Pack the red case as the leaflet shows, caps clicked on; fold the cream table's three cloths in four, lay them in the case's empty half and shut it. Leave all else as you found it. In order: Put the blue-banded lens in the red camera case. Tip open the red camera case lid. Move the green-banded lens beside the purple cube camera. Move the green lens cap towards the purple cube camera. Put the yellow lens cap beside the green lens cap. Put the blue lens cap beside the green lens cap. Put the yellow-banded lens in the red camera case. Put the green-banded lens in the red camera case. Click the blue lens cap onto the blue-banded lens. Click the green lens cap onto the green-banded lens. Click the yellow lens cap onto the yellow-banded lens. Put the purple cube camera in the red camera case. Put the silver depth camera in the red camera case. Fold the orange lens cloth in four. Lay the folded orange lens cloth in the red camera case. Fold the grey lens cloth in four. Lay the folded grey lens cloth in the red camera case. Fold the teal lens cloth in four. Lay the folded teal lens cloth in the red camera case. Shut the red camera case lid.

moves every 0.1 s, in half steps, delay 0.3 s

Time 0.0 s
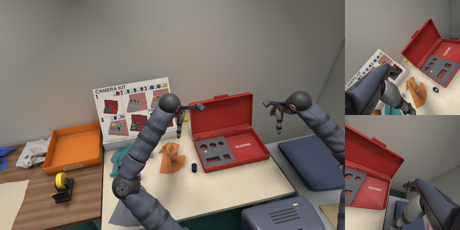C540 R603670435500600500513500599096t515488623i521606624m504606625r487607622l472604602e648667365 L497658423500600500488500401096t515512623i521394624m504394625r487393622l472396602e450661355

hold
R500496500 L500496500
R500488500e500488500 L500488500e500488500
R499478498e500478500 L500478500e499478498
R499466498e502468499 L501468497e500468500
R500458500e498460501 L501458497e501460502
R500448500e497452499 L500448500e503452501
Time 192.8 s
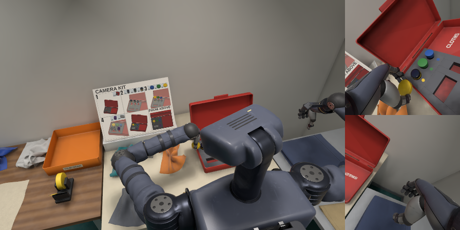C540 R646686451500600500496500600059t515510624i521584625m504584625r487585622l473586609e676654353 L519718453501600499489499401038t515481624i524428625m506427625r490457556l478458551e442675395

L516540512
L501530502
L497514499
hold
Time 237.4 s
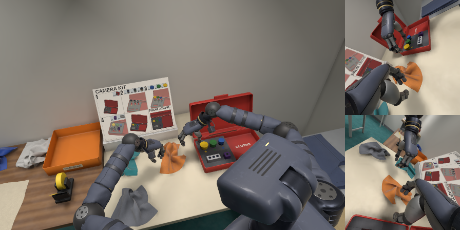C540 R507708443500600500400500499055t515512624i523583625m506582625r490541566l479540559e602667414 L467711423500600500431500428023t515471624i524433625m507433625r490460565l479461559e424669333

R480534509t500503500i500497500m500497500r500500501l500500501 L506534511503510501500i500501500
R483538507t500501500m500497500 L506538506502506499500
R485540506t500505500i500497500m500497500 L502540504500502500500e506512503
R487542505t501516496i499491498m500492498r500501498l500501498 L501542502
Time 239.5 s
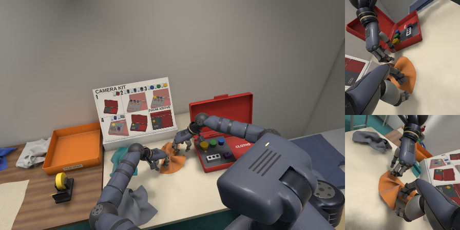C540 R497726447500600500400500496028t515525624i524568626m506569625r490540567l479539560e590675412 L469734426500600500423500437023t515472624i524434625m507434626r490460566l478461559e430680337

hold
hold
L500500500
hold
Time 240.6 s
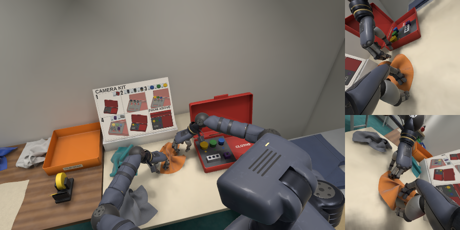C540 R497726447500600500400500496028t515525624i524568626m506569625r490540567l479539560e590675412 L469738426500600500423500437023t515472624i524434625m507434626r490460566l478461559e431682337

hold
Lt500496500i500504500m500505500
L499504498i500505500
L499506498t500496500i500505500m500505500
Lt500496500i500505500m500505500
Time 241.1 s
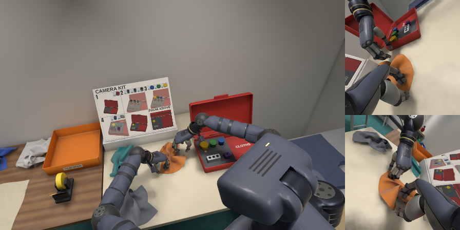C540 R497726447500600500400500496028t515525624i524568626m506569625r490540567l479539560e590675412 L469738426500600500423500437022t515472624i524435625m507435625r490460566l478461559e431682337

Lt500496500i500505500m500505500
Lt500496500i500505500m500505500
Lt500496500i500505500m500505500
Lt500496500i500505500m500505500
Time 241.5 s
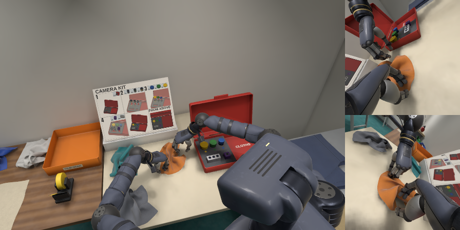C540 R497726447500600500400500496028t515525624i524568626m506569625r490540567l479539560e590675412 L469739426500600500423500437010t515466624i524442625m507442625r490460566l478461559e431682337

Lt500496500i500505500m500505500
Lt500496500i500505500m500505500
Lt500495500i500505499m500506500
Lt500495500i500504499
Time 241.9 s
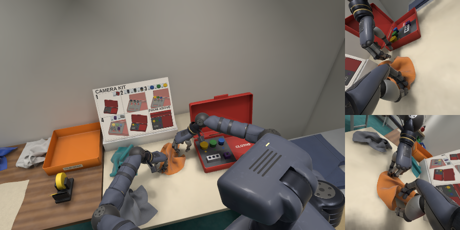C540 R497726447500600500400500496028t515525624i524568626m506569625r490540567l479539560e590675412 L469738426500600500423500437000t515462624i524448626m507448625r490460566l478461559e431682337

Lt500494500
Lt500493499
hold
L500506500t501484494i497508497m499507496r500500499l500500499
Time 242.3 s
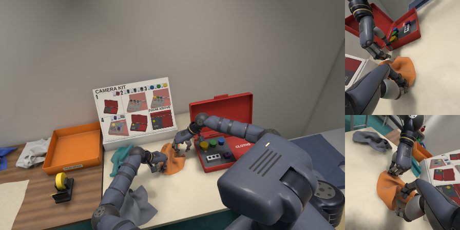C540 R497726447500600500400500496028t515525624i524568626m506569625r490540567l479539560e590675412 L469738426500600500423500437000t516460625i525451625m507453626r490460566l478461559e431682337

Lt503472486i494514494m498513492r500500497l501500497
Lt504464480i493518491m497517489
L499504498t504466481i492516492m497516489r500500497
Li492514493r500500497l501499498
Ll501500498
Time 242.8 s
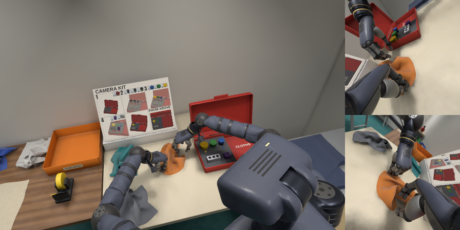C540 R497726447500600500400500496028t515525624i524568626m506569625r490540567l479539560e590675412 L469738426500600500423500437000t516455624i526454624m506454625r490460563l479461557e431682337

Li493515492r500500497l500500498
Lr500499497l500500498
Ll500500498
L500506500r500499498l500499498
Lr500499498
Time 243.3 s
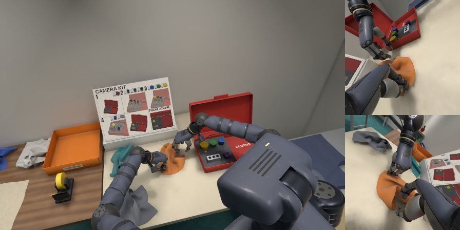C540 R497726447500600500400500496028t515525624i524568626m506569625r490540567l479539560e590675412 L469739426500600500423500437000t515453623i525454624m506455625r490460560l479460554e431682337

L497504499l500499499
Lr500499499l500499499
Lt504470483
Lr499499499l500499499
Lr499499499
hold
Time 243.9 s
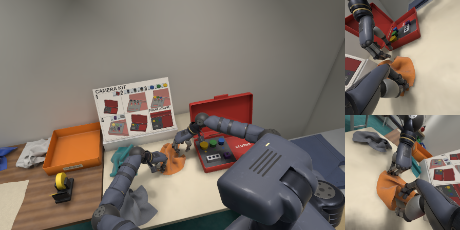C540 R497726447500600500400500496028t515525624i524568626m506569625r490540567l479539560e590675412 L469739426500600500423500437000t515453623i525454624m506454625r490458556l478458551e431682337

L500498500
L500492500
L500484500r500499500
L500480500
L500480500
L500482500
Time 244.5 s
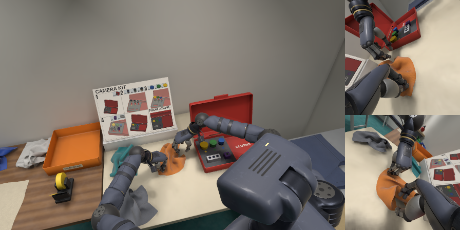C540 R497727447500600500400500496028t515525624i524568626m506569625r490540567l479539560e590675412 L469738426500600500423500437000t515453623i525454624m506454625r490457556l478458551e431682337

L500488500t500504501i499496501m501495500r500501502l501501502
Lr500502505l501502505
Lt500502500i499499500m500497500r500502507l501502506
Lt500490495i498506497m499504498r500500501l501500500
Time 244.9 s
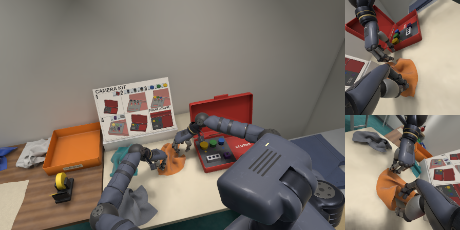C540 R497726447500600500400500496028t515525624i524568626m506569625r490540567l479539560e590675412 L469734426500600500423500437000t515453623i525452625m506454625r490457556l478458551e430680337

Lt500494497i499505498m499502499r500499497
Lt500500499i499501500m499499501r500500498l500500498
L500498500500496500500t500502500i500500501m499497501
L500494500500488500500t500504500i500499500m500496501r500502503l500500502
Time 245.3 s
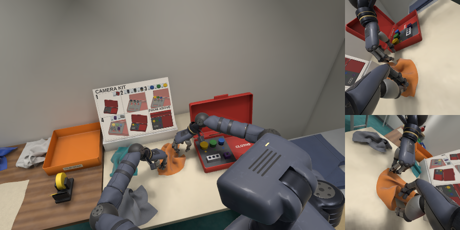C540 R497726447500600500400500496028t515525624i524568626m506569625r490540567l479539560e590675412 L469733426500600500423500437000t515453622i525450625m505452624r490458561l479460555e430680337

L499490498500480500500t500511501i501493500m499490502r500501505l501501505
L499486498500474500500i501494500m500491502r500500504l500501505
L500486500500472500500t500512501i501490501m501490501r500499503l500501504
L498486501502472499500t500505501i500495500m501497500r500500502
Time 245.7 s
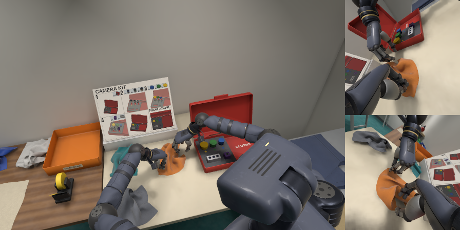C540 R497727447500600500400500496028t515525624i524568626m506569625r490540567l479539560e590675412 L469732426500600500428500430000t515457622i525448626m505448625r490460562l479460555e429679335

L500486500500470500500t500506501i499493500m501494500
L500484500500470500500t500501500i499498499m501499499e489482492
L500484500501470502500t500505500i499494499m501494499r500500501e490482494
L500486500500472500500t500501500i499499500m500499500e493486495
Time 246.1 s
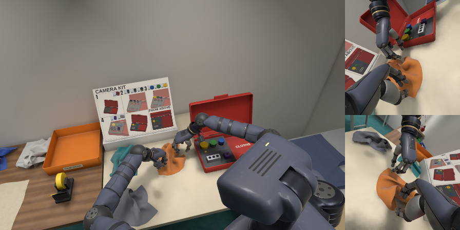C540 R497727447500600500400500496028t515525624i524568626m506569625r490540567l479539560e590675412 L469729426500600500445500417013t515468624i525439626m505439626r490460565l478461559e426677333

L500486500500472500500t500506501i499495500m500494500
L498484501500470500500t500501501i499499500m500499500
L499488498500474500500t500504501i500496500m500496500
L500492500500482500500t500503500i500497500
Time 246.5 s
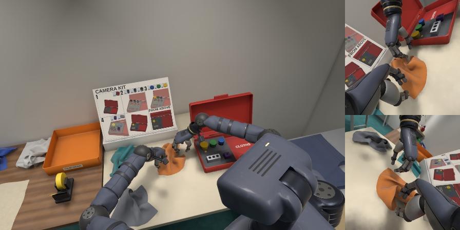C540 R497726447500600500400500496028t515525624i524568626m506569625r490540567l479539560e590675412 L469726426500600500464500407021t515471624i524435626m506435626r490460566l478461559e425674332

L500496500500490500500
hold
hold
hold
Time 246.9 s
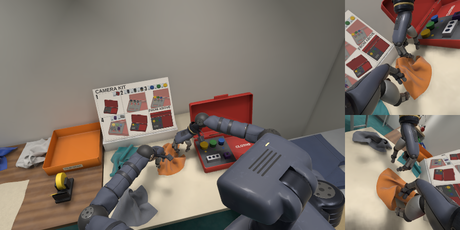C540 R497726447500600500400500496028t515525624i524568626m506569625r490540567l479539560e590675412 L469724426500600500478500402029t515475625i524431626m506431626r490460566l478461559e425673332

Lt500501500i500497500m500499500
Lt500510502i500488502m500493501r500501505l501500502
Lt500523502i499477502m500481502r499497529l502504514
Lt500529500i498470499m499472501r497470551l499488540
Lt500526496i497478497m498477500r497441548l493454546
Li498487496m498481497r499443526l492433526
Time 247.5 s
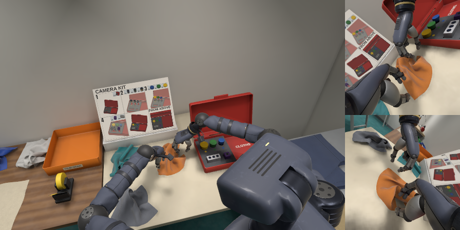C540 R497726447500600500400500496028t515525624i524568626m506569625r490540567l479539560e590675412 L469724426500600500478500402050t515486627i524418628m506423627r490462575l479463564e425673332

Lm499489498r500461504l492447502
Lr500483498l499475492
Ll500493496
Ri500501500
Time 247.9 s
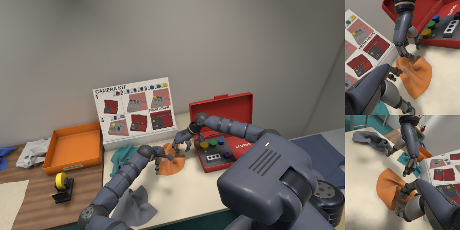C540 R497726447500600500400500496028t515525624i524568626m506569625r490540567l479539560e590675412 L469724426500600500478500402096t515511623i521398625m504396626r488401623l472402606e425673332

Rt500494501i500508501m500503501r500500502
Rt499482502i499520502m500514502r500497514l501497507
Rt500471500i498527500m499521502r497515543l500503530
Rt500470498i497526498m498532499r496547553l496531547
Rt501479497i498517497r496561538l493562535
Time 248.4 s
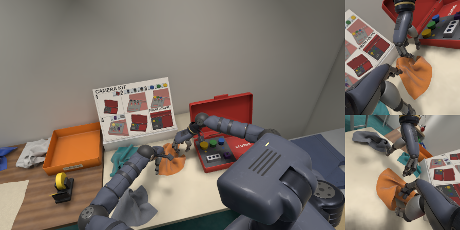C540 R497726447500600500400500496034t515522625i524573627m506570626r490540568l479539560e590675412 L469724426500600500478500402096t515512623i521399626m504394625r487393622l472398604e425673332

Ri499510498m499516498r499548513l493561511
Rt500496499m499506499r501522500
Rr501513498l499513495
Rl500504498
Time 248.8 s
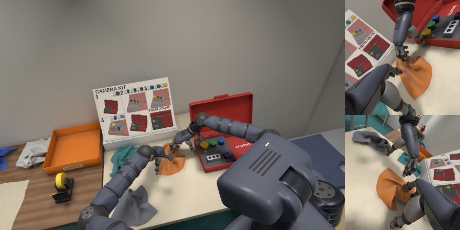C540 R497727447500600500400500496096t515490624i521603625m505603626r486588624l474581610e590675412 L469724426500600500478500402096t515512623i521399626m504394625r487393622l472398603e425673332

hold
hold
hold
Ll500498499
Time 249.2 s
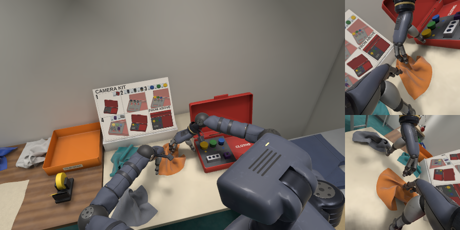C540 R497726447500600500400500496096t515488623i521604625m504606625r487606622l472603603e590675412 L469724426500600500478500402096t515512623i521399626m504394625r487393622l472398603e425673332

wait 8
R502498499500502500500t500502501i500499500m500499500r500498500 Lt500499501i500497499m500502500r500501500l500501500
Rt500508502i500496501m500498500r500496500l500499501 L503504501500498500500t500496502i500499500m500504500r500504500l500503501
R503496501500502500500t500503501i500499500m500499500 L503506501500496500500m500504500l500502501
R504494500500504500500t500514503i500495501m500495500r500495500l500497502 L501508502500494500500i500501500m500503500r500503500
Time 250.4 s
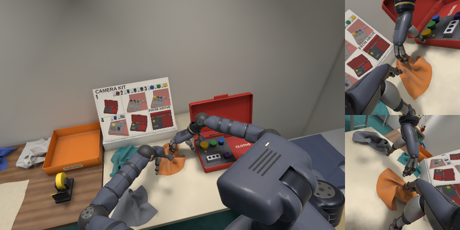C540 R497726447500600500400500496096t515488623i521604625m504606625r487607622l472603603e590675412 L469724426500600500478500402096t515512623i521399626m504394625r487393622l472396602e425673332

R504494500500504500500t500501500i500503499m500497500r500498500l500499501 L502508504500494500500t500495501i500501500m500501500r500503500l500502502
R504496500500504500500t500502500i500503499m500495500r500496500l500497501 L502510504500494500500t500485502i500505501m500503500r500505500l500504502
R504496500500504500500i500506498m500495500r500497500l500497501 L501508502500494500500t500496500i500504500m500505500l500501500
R504494500500504500500t500502499i500504498r500496500l500499501 L503508501500494500500t500498499m500505500r500505500l500504502
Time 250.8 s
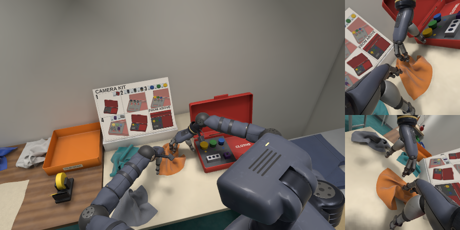C540 R498726447500600500400500498086t515498626i521594627m504603625r487601622l472601604e592674413 L469726427500600500481500402094t515508624i521399626m504398625r487398622l472398603e425674333

R504494500498504501500i500504498m500495500r500496500l500498502 L504508503500496500500t500502499i500502499m500505500r500504500
R504496500498504501500t500503499i500500498m500495500r500495500l500496502 L504508503500496500500t500498499i500503499m500505500r500505500l500503501
R504496500500504500500t500502500i500506498m500499500r500498500l500498501 L501508502500494500500t500497500i500504500m500505500r500504500
R503496501500504500500t500512501i500501500m500497500r500498500l500499501 L501508502500494500500t500496500i500502500m500501500r500505500l500504501
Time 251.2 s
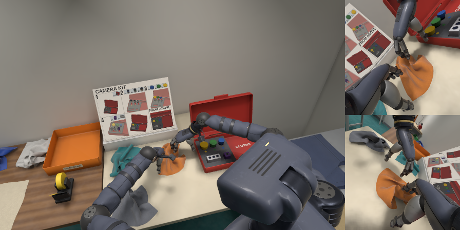C540 R499725447500600500400500501083t515498625i521595627m504598625r487598622l472599605e593674413 L469728427500600500485500401082t515501625i521404626m504403625r487404622l472404607e426675333

R503494501500504500500t500504500i500501499m500497500r500497500l500498501 L501508502500494500500t501483500i500508501m500505500l500503501
R504494500500504500500t500504500i500490500m500495500r500495500l500496502 L501510502500494500500t500495500i500505500m500505500r500505500l500504502
R506496499500504500500i500492499m500495500r500495500l500497501 L502510504500494500500t500498500
R504496500500504500500t500503500i500491499m500495500r500495500l500497501 L504508503500496500500t499501500i500502500m500505500r500505500l500505501
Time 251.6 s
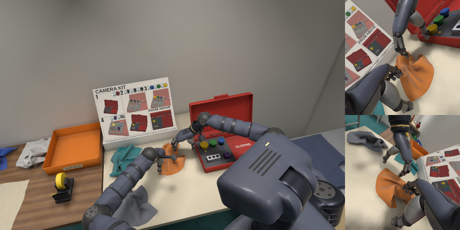C540 R500724447500600500400500504076t515505625i521599626m504594625r487594622l472595607e594673413 L470729428500600500489500401075t515497624i521408625m504407625r487409622l472408608e427677334

R504496500500504500500i500497500m500495500r500496500l500496501 L503508501500496500500t500499500i500504500m500505500
R504494498t500503500i500496500m500495500r500495500l500494501 L501508502500494500500t500494500i500503500m500501500r500504500l500504500
R504494498500504500500t500503500i500495500m500496500r500496500 L501510502t501482498i500509499m500504499r500503500l500502500
R504494500t500503500i500496500m500495500r500495500l500496500 L501512502500496500500t500496500i500504500m500505500r500505500l500504500
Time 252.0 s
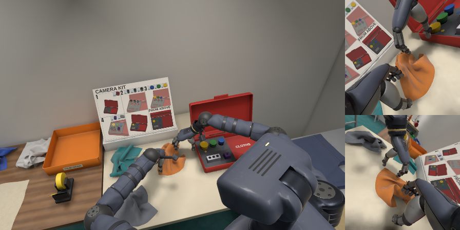C540 R501723447500600500400500507065t515507625i521587625m504587625r487588622l472590609e596673413 L470731428500600500493500400062t515491625i521413626m504414625r487414622l472413610e428678334

R505496502500504500500t499504500i500496500m500496500r500496500l500497500 L500514500i500504500
R504496500500504500500t499504500i500495500m500495500r500495500l500497500 L500514500t499504500i500503500m500505500r500504500l500503500
R504494498500504500500t500504500m500496500r500496500l500497500 L500514500t500496500i500503500m499500500r500503500l500502500
R504494498500504500500t500504500i500495500m500496500r500496500l500497500 L500514500t501487498i500505499m500501499r500503500l500503500
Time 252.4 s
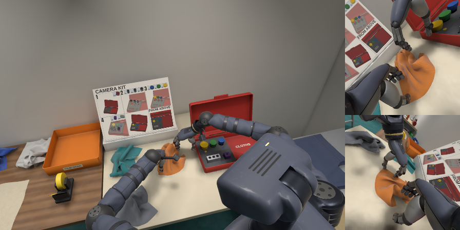C540 R502722447500600500400500510057t515510625i521583626m504582625r488582622l472584610e597672413 L470734429500600500497500400046t515480624i521420625m504419625r488419622l472418610e429679335

R503496501t500504500l500497500 L500510500t500497500i500502500m500501500
R503498501500502500500t500505499i500497499m500498499 L500506500t501491498i500507499m500506499
Rt501514498i500492499m500496499 L500504500t499507501i500499501m500503501
Rt500501500i501500500m499500500
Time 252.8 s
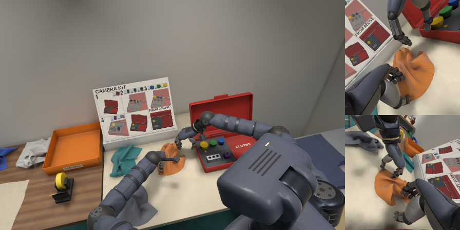C540 R502721447500600500401500513046t515515625i521577626m504577625r488577622l472580610e599671413 L470737429500600500497500400038t515476624i521425625m504421625r488423622l472421610e429681335

Rm500501501
hold
hold
L502502499
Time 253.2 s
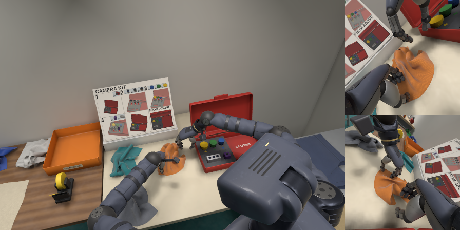C540 R503720447500600500401500514036t515523624i521573625m504574625r488576622l472578610e599671413 L470738429500600500497500400041t515480624i521425626m504424625r488424622l472422610e429681335

L502504499
hold
L500502500
L500504500
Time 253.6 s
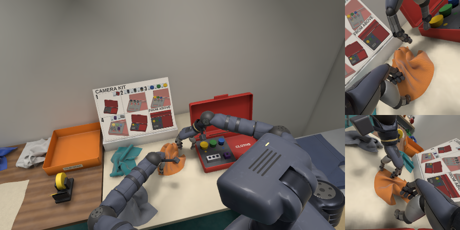C540 R503720447500600500401500514042t515518624i522576625m504576626r488576622l472578610e599671413 L470738429500600500497500400042t514482624i521424626m504424626r488424622l472422610e429681335

hold
L499504498
Lt501499500i500502500m500501500r500503500l500503500
Lr500502500l500502500
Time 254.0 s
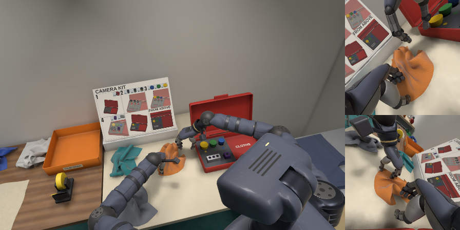C540 R503720447500600500401500514042t515518624i522576625m504576626r488576622l472578610e599671413 L470738429500600500497500400042t514482624i521424626m504425625r488424622l472422610e429681335

L500506500t501497500i501503500m500503500r500503500l500502500
L500506500498500501500t501489498i500507498m500503499r500506500l500506500
Lt502479495i500512497m500506498
Lt502476494i500513497m500506498r500505500l500505500
Lt501484496m500505499r500503500l500503500
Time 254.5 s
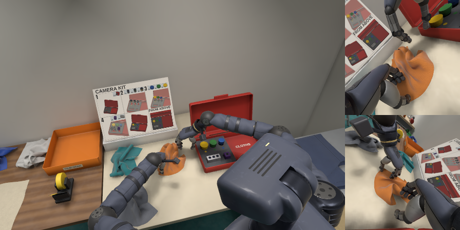C540 R503720447500600500401500514042t515518624i522576625m504576626r488576622l472578610e599671413 L470739429500600500497500400036t515479624i521428625m504427625r488428622l472425610e429682335

L499504498t500495500i500504500m500503501r500504500l500504500
L499504498t499504502i500500501m500502501r500505500l500505500
Lt499508503r500505500l500505500
L499506498i500499501m500501501r500504500l501504500
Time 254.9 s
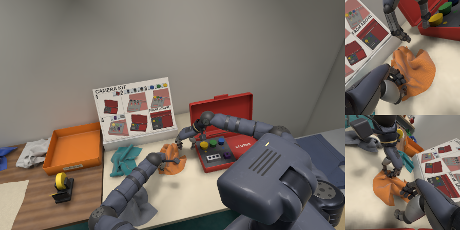C540 R503720447500600500401500514042t515518624i522576625m504576626r488576622l472578610e599671413 L470739429500600500497500400005t517457619i521440623m504434623r488433622l472431610e429682335

Lt499506502i500498501r500503500
L499508498t499505501l500502500
Lt500504501i500497501m500500501
Lt500504501r500501500
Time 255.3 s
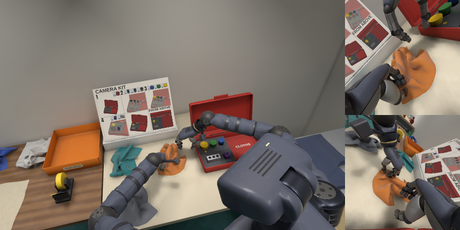C540 R503720447500600500401500514042t515518624i522576625m504576626r488576622l472578610e599671413 L470739429500600500497500400013t515466622i521440624m504436624r488439622l473437610e429682335

Lt500504501i500496501m500498501r500498500l500498500
Lt500506501i500494501m500497501r500494500l500494500
L499508498t500508501i500492501m500496501r500491500l501492500
Lm500495501l500493499
L498508501t500507501i500493501
Lt500503501i500496501m500498501r500502500l500502500
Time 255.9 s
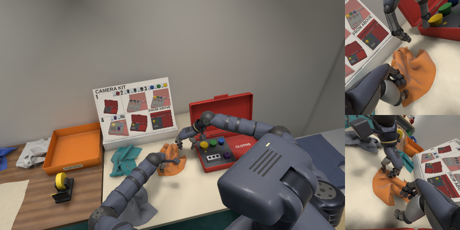C540 R503720447500600500401500514042t515518624i522576625m504576626r488576622l472578610e599671413 L470739429500600500497500400020t515470623i521436624m504435624r488435622l472433610e429682335

Lt500495500i500501501m500501501r500506500l500505500
L499508498t501486497i500506499m500503500
L499508498t502477493i500511497m500505498l500503500
Lt502480493i500511497m500506498r500502500l500502500
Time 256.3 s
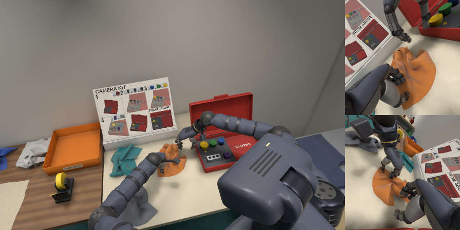C540 R503720447500600500401500514042t515518624i522576625m504576626r488576622l472578610e599671413 L470739429500600500497500400026t515474624i521433625m504432625r488432622l472430609e430682335

Lt501489496i500506498l500502500
Lt501494498i500505499m500503500r500502500l500503500
Lr500502500
L499506498t501491497i500507499m500503500r500503500l500503500
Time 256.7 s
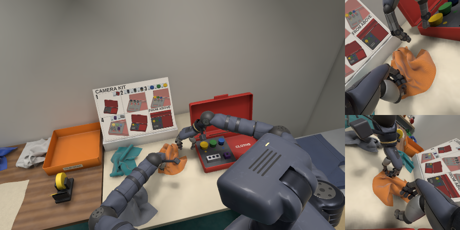C540 R503720447500600500401500514042t515518624i522576625m504576626r488576622l472578610e599671413 L470739429500600500497500400000t517455619i521441623m504439623r488438622l472435609e430682335

Lt501490496i499508498m500503500
Lt501486494i499510497m500504499r500502500l500502500
Lt502481491i499513495m500506498r500502500l501502500
Lt502481490i500514495r500502500
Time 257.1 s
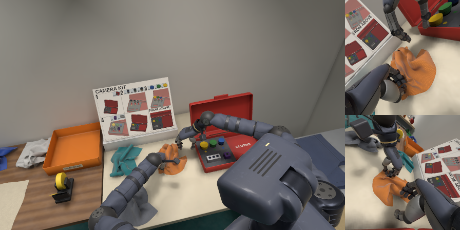C540 R503720447500600500401500514042t515518624i522576625m504576626r488576622l472578610e599671413 L470739429500600500497500400000t517455620i521441624m504441623r488441622l472439609e429682335

Lt502481490i500515495r500502500l500502500
Lt502480490m500505499r500502500
Ll500502500
L500506500t503479489i499516494m501506498r500502500
Li498517494m501507498l500502500
Lr500502500
Lm500507497
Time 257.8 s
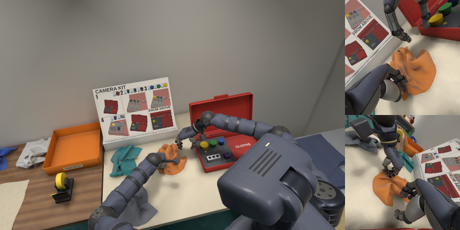C540 R503720447500600500401500514042t515518624i522576625m504576626r488576622l472578610e599671413 L470739429500600500497500400000t517453620i522441624m504444624r488444622l472442609e429682335

Lt503477488i500518493r500502500l500502500
R498500501 Lm500507497
L497502499
L499494498t503477488
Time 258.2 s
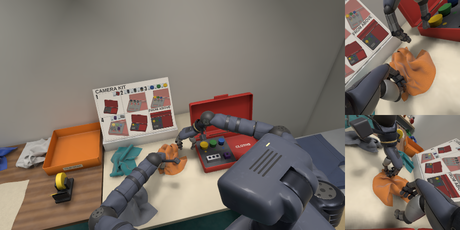C540 R503720447500600500401500514042t515518624i522576625m504576626r488576622l472578610e599671413 L471739429500600500497500400000t516454620i521442625m504445624r488446622l472444609e429682335

L500488500i497518493
L501480502r500501500
L502476499i496519492m501508496l500501500
L500476500t503477488
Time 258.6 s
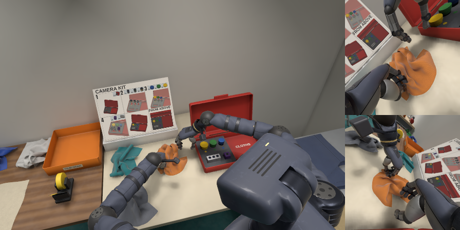C540 R503720447500600500401500514042t515518624i522576625m504576626r488576622l472578610e599671413 L470738429500600500497500400000t516452620i524442625m504444624r488447622l472445609e429681335

L500478500
L500482500i499520492
L500488500m501509496r500501500l501501500
Lt504477487
